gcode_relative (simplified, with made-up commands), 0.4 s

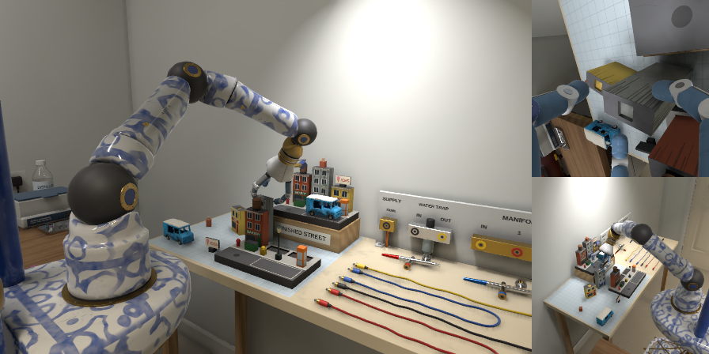R 595 60 956, 12 60 -79, -63 -57 -53, 68, tips 0 -42 147, 36 21 147, -36 21 147. Base. Camera -205 -575 1206, 77 61 -19, 62 -78 1

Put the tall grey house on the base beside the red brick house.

G91 G1 X-0.1 Y0.4 Z-32.1 A0.0 B0.0 C0.0 S67.6
